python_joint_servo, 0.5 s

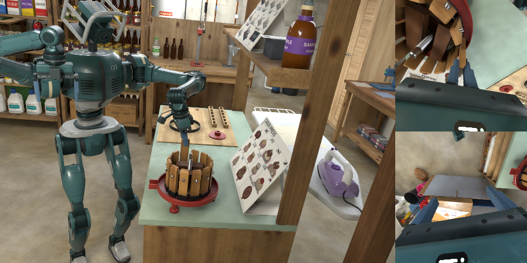R joints 133 53 -100 107 -58 106 -109, 373 -239 408, 0 0 -100, 26 97 0, 110. L joints 92 35 -88 88 -99 101 -55, 524 208 213, 7 22 -97, -96 30 0, 11. Torso joints 436. Base. Camera 1501 -473 798, -73 55 -41, 57 82 9
right.servo_j([2.320, 0.931, -1.745, 1.871, -1.013, 1.850, -1.901])
right.gripper.move(0.110)
left.servo_j([1.604, 0.613, -1.539, 1.541, -1.733, 1.757, -0.965])
left.gripper.move(0.011)
torso.move(0.436)
base.move(0.000, 0.000, 0.000)

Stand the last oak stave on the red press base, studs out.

left.servo_j([1.578, 0.600, -1.552, 1.523, -1.755, 1.726, -0.967])
left.gripper.move(0.000)
